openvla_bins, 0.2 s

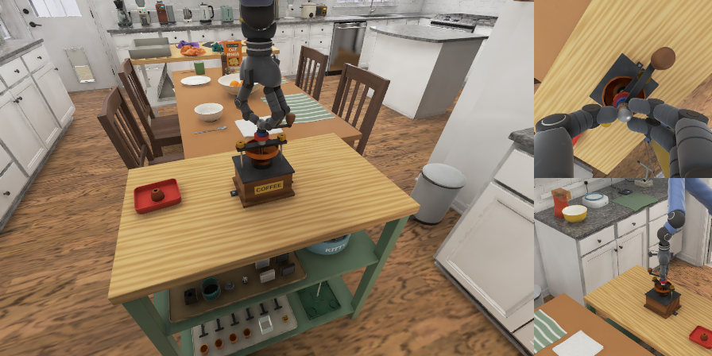R -17 -146 674, 0 79 61, 82 35 -46, 13, tips 0 -19 157, 15 17 160, -15 17 160. Base. Head -3 38. Camera 526, 0 -79 -62

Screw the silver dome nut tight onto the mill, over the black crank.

128 128 128 128 193 176 0 128 128 128 128 128 128 128 128 128 128 128 128 128 128
